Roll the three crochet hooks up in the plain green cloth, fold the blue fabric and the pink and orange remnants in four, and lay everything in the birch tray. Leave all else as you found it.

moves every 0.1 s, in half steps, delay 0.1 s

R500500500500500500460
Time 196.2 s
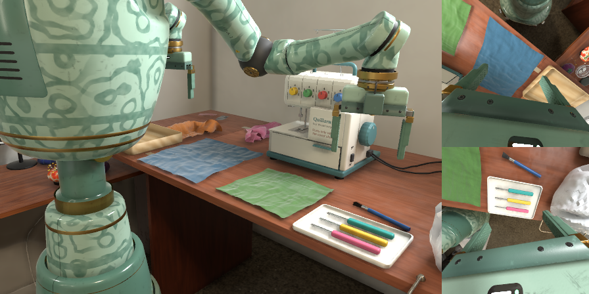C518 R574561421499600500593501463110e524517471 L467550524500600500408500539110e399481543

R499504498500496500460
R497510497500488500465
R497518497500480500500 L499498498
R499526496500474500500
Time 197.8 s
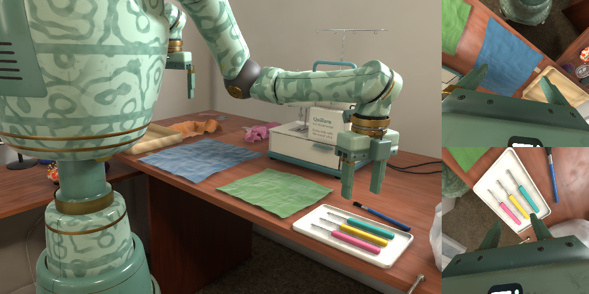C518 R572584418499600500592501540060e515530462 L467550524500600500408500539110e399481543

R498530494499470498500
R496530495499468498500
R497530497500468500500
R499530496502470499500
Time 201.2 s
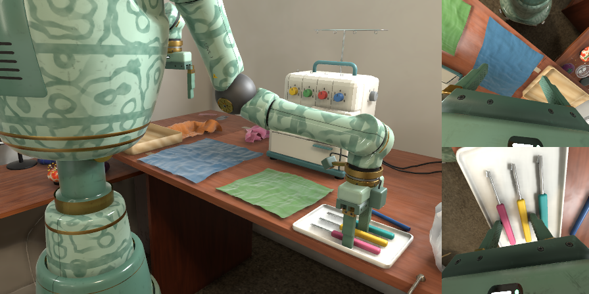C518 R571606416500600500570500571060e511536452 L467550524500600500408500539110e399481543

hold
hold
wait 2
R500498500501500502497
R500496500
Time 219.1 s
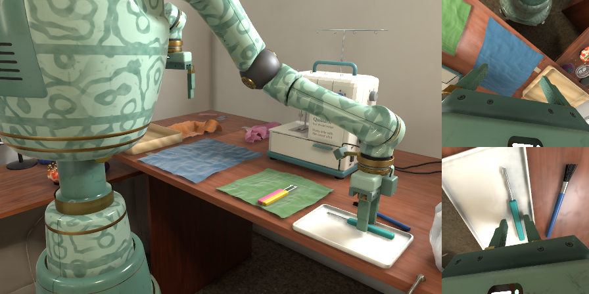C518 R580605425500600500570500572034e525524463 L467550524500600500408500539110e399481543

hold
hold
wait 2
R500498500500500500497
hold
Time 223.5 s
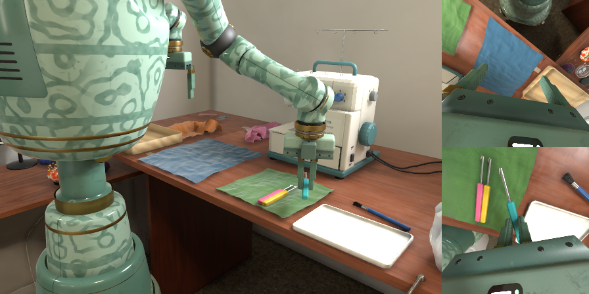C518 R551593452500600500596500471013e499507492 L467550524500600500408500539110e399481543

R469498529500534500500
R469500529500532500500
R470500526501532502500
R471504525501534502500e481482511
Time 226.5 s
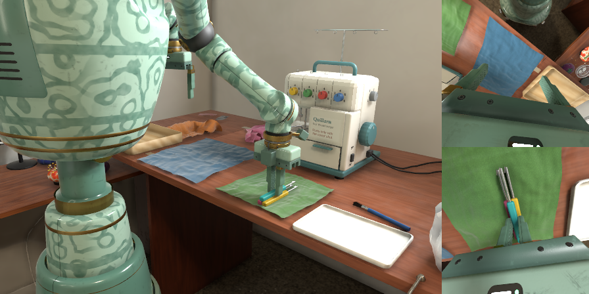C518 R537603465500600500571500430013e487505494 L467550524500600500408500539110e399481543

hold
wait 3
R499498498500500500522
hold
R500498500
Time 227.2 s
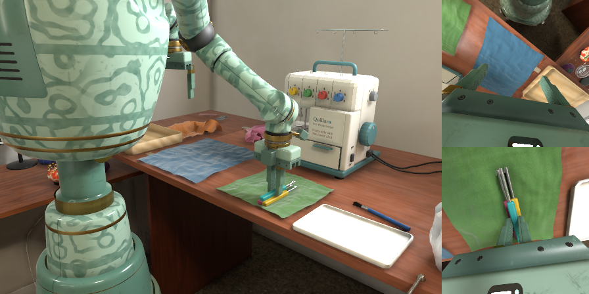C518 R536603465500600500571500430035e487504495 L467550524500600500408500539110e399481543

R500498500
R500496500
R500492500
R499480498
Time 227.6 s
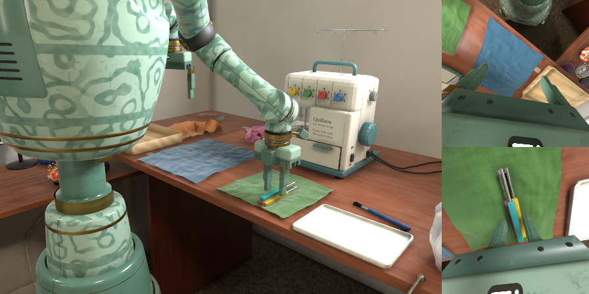C518 R537602465500600500571500430035e487504495 L467550524500600500408500539110e399481543

R499466498e500476513
R499450498e507458520
R497438500e509446523
R497440500e508448519
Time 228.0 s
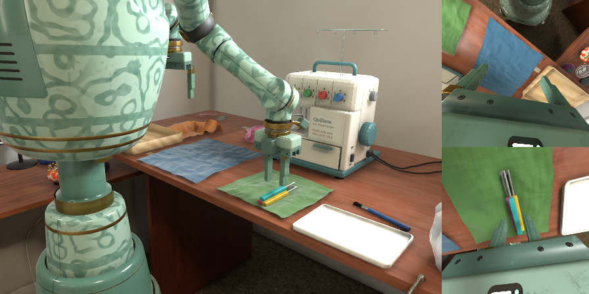C518 R537592465500600500571500430035e488496499 L467550524500600500408500539110e399481544

R497452500e507458515
R499474498
hold
R500498500
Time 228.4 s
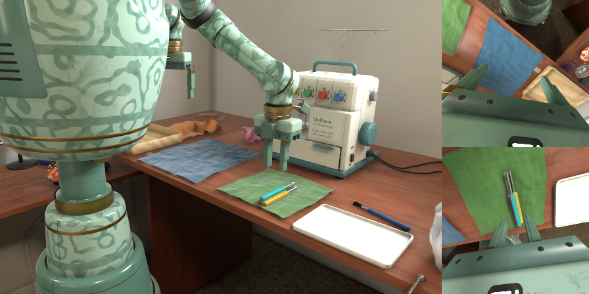C518 R536586465500600500571500430035e488490501 L467550524500600500408500539110e399481544

hold
hold
B503500500
B509501500
B515502500
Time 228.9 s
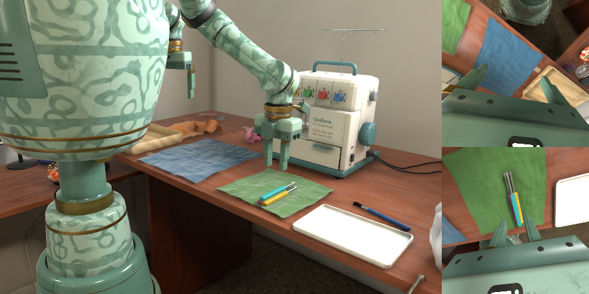C518 R537586466500600500571500430035e489490502 L468550525500600501408500539110e399481545

B519502500
B522503500
B524503501
B524503501
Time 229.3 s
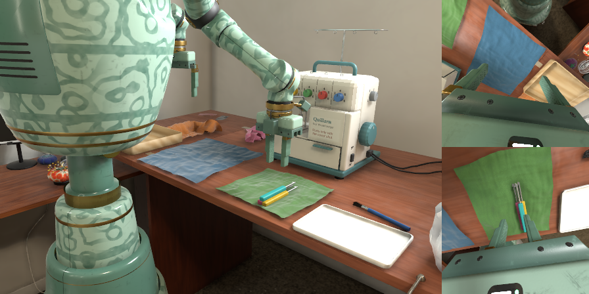C518 R539586475500600500571500430035e491490511 L470550534500600500408500538110e402481554

B522502500
B518502500
B512501500
B506501500
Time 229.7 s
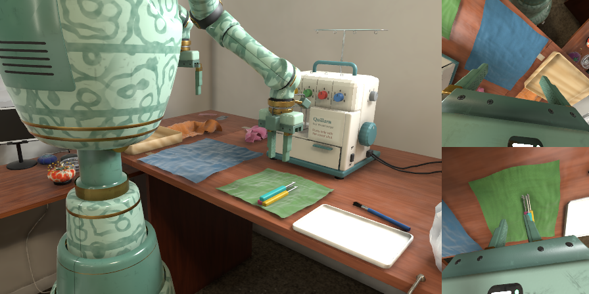C518 R541586484500600500572500430035e493490519 L472550542500600500408500538110e404481561

B502500498
B500500493
B499501485
B500501477
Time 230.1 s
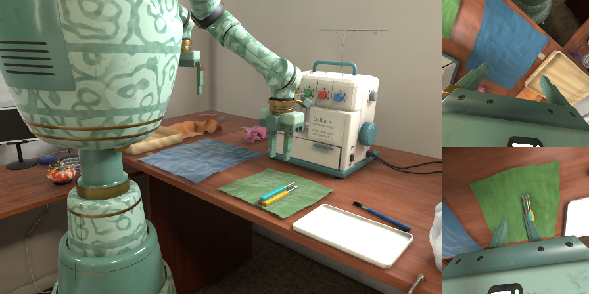C518 R542586481500600500570500429035e494490518 L474550541500600500409500540110e406481562

B500501469
B499501462
B499501455
B500502449
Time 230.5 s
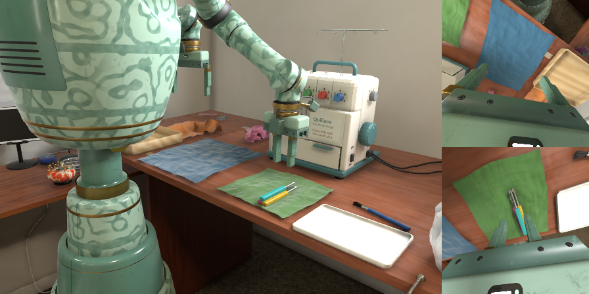C518 R543586469500600500562500421035e500490510 L482550536500600500413500550110e417481564

B500502443
B499502438
B499502432
B499502428
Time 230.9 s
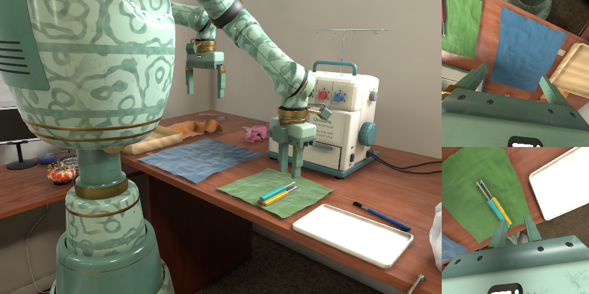C518 R542586448500600500546500411035e508490497 L495550526500600500424500565110e436481565

B499502425
B499503421
B499503419
B499503417
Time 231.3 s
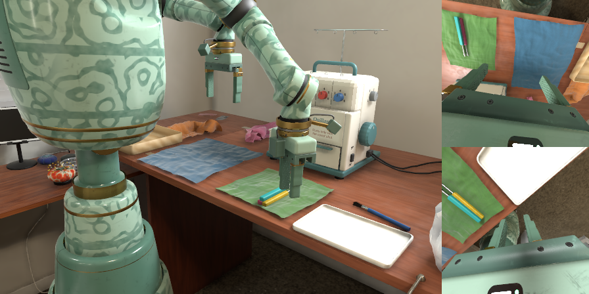C518 R537586426500600500527500404035e513490483 L506550511500600500439500579110e454481563

B499502416
B499502415
B499503416
B499503417
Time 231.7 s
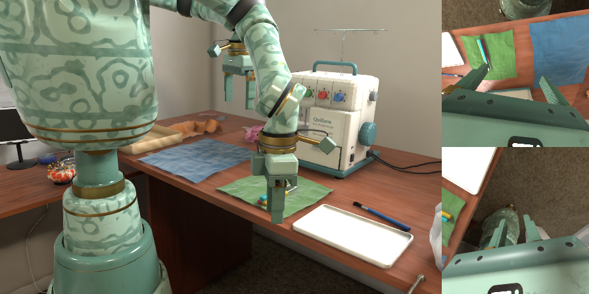C518 R523586397500600500499500400035e515490457 L517550488500600500464500593110e484481551

B499503419
B499502420
B499502423
B499502428
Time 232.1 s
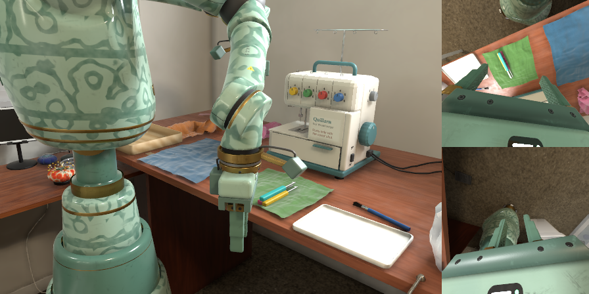C518 R505586377500600500476500403035e511490437 L521550466500600500487500599110e503481535

B499502432
B499502437
B499502443
B499502449
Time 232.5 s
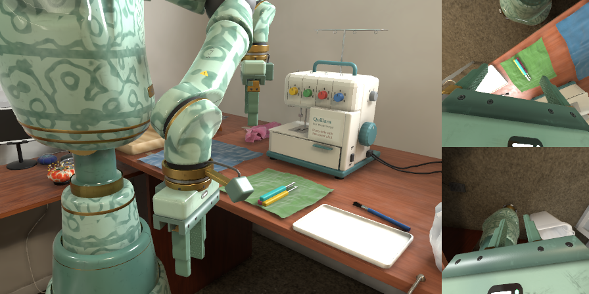C518 R487586365500600500458500409035e505490422 L520550449500600500506500600110e516481520

B500502454
B500501461
B500501469
B499501477
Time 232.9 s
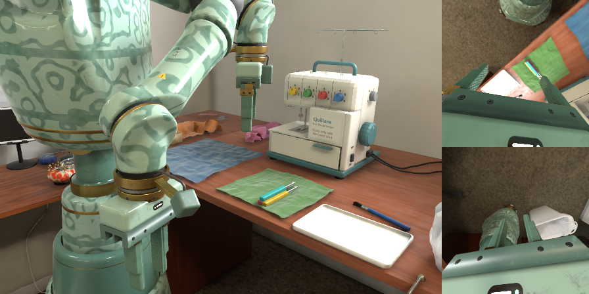C518 R475586359500600500447500415035e500490413 L518550439500600500518500598110e522481510

B500501483
B500500491
hold
hold
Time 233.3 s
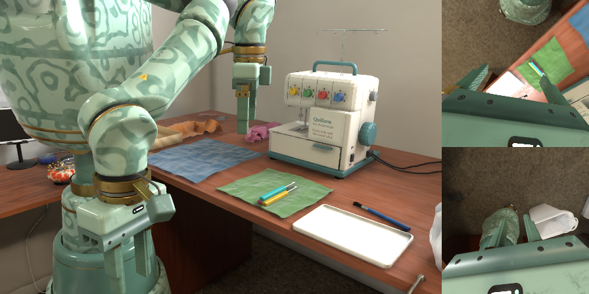C518 R472586357500600500444500417035e498490411 L517550436500600500521500598110e524481507

hold
hold
L507502505500508500460
L513504510500518500460
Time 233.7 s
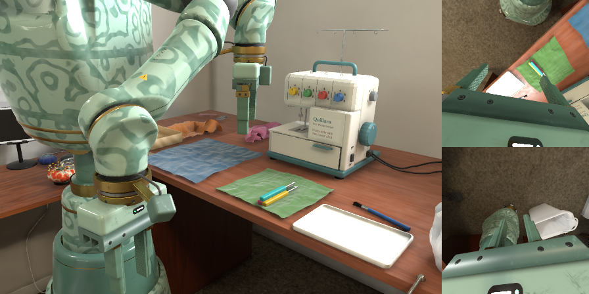C518 R472586357500600500444500417035e498490411 L517550436500600500522500598110e524481507

L519504516500526500460
L524506519500532500460
L528506521500536500462
L528506521500536500500
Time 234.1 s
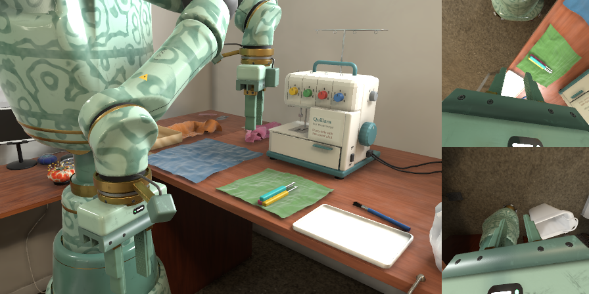C518 R472586357500600500444500417035e498490411 L522551440500600500544500590030e524483511

L525506520500534500500
L525508520500534500500
L528508521500536500500
L528506521500536500500
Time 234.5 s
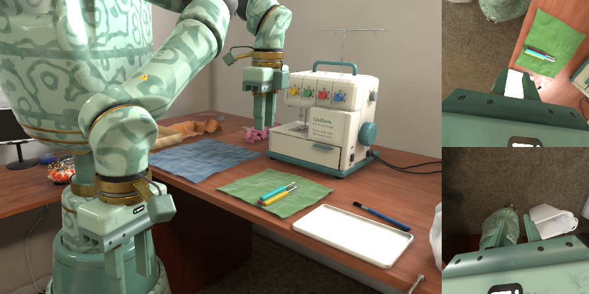C518 R472586357500600500444500417035e498490411 L528553444500600500566500575030e523486516

L525506520500534500500
L525508520499536498500
L528508521499536498500
L528506521502536499500
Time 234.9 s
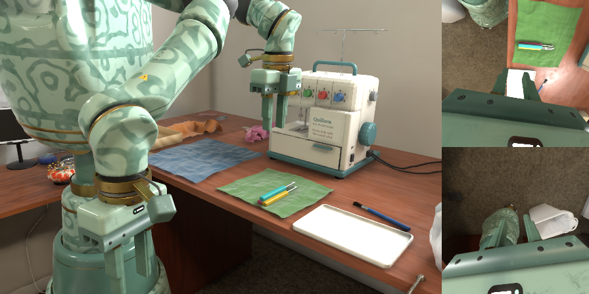C518 R472586357500600500444500417035e498490411 L534555449500600499584500555030e523488520

L525506520502536499500
L525506520500534500500
L527506519500534500500
L527506519500536500500
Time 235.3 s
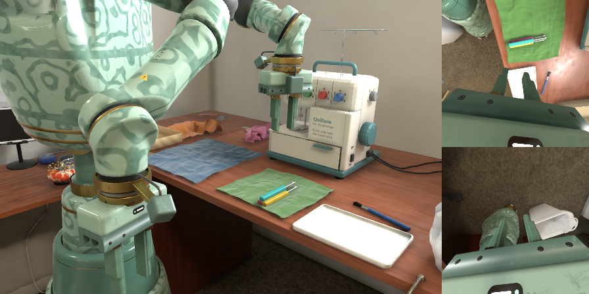C518 R472586357500600500444500417035e498490411 L540556453500600500595500531030e522489522

L528508521500536500500
L527508522500536500500
L527506519500536500500
L527506519499534498500
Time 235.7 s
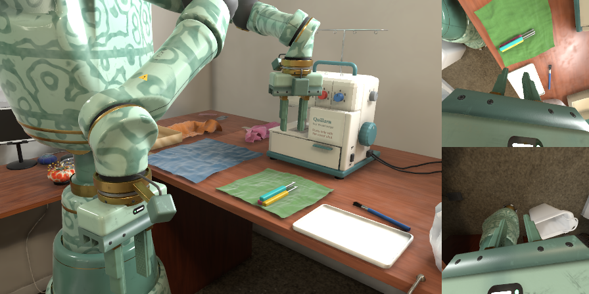C518 R472586357500600500444500417035e498490411 L546558457500600500600500504030e522491524

L527506519499534498500
L527506522500536500500
L527506522500536500500
L527508519500536500500
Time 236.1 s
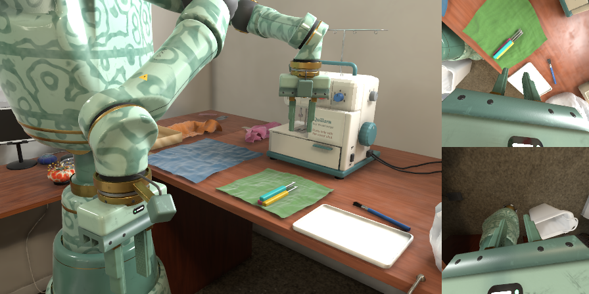C518 R472586357500600500444500417035e498490411 L552559462500600500598500478030e521493526

L527508519502536499500
L525506520502536499500
L525506520499534498500
L527506519499534498500
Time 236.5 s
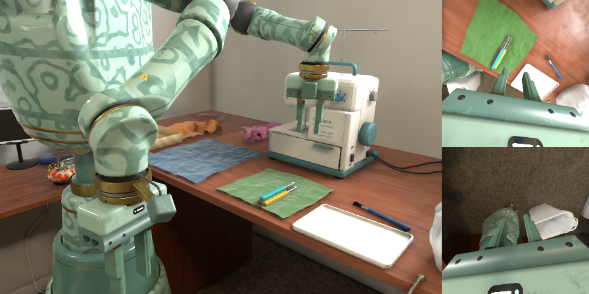C518 R472586357500600500444500417035e498490411 L558561466500600500588500453030e520494527

L527506519500536500500
L527506519500536500500
L521506516500528500500
L513504512500518500500
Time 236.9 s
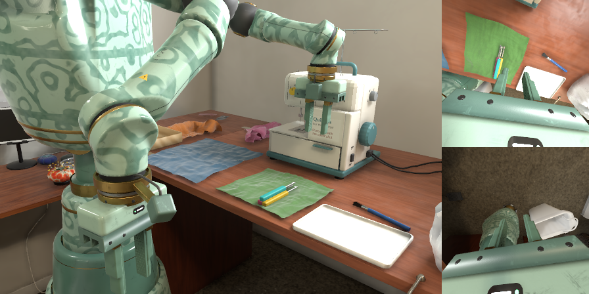C518 R472586357500600500444500417035e498490411 L564562470500600500574500433030e520495526

hold
L501498502
hold
hold
L500500500500502500500
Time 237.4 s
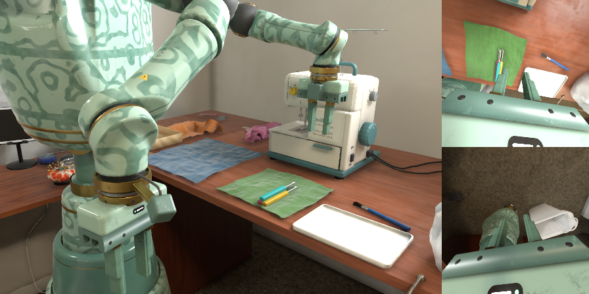C518 R472586357500600500444500417035e498490411 L565563470500600500572500431030e520495526

hold
R499500498
R498500494498500501500
R494502484494502502500
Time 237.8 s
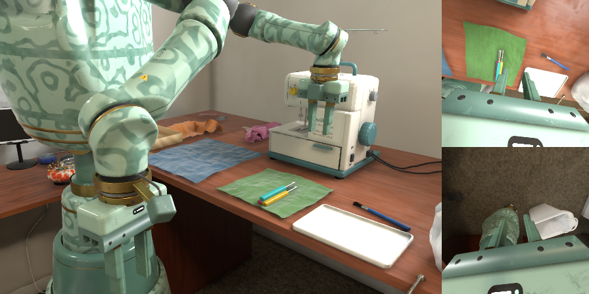C518 R472586357500600499444499417035e498490411 L565563470500600500571500430030e520495526

R490504469488502505500
R486506456482502507500
R483504443478504508500e495516494
R481502432472506511500e495518491
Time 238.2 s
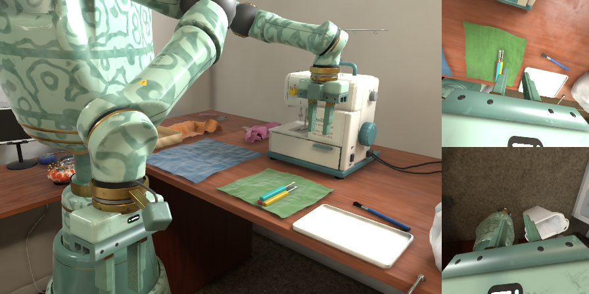C518 R469587348495599488443487419035e497494410 L565563470500600500571500430030e520495526

R478500419467506510500e492524491
R480494409462506511500e488530492
R478488400457508511500e485534492
R477480393451508510500e485538492
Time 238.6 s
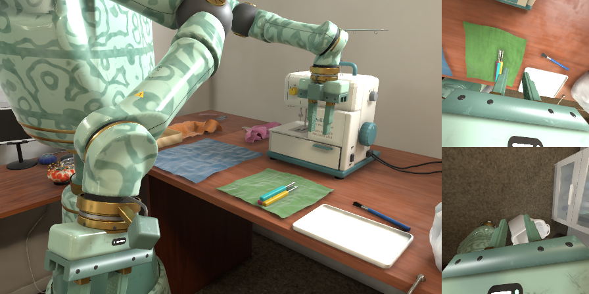C518 R465586329486592463441462429035e495499407 L565563470500600500571500430030e520495526

R478468388445508510500e482540491
R482456384441508508500
R487446385437508503500
R492436392433506502500
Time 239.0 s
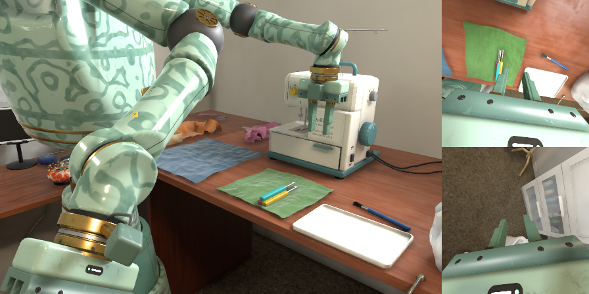C518 R461578304478568430440434455035e491508404 L565563470500600500571500430030e520495526

R499424401429502500500
R506414411426500497500
R513410426425496493500
R519408445426492490500e453554491
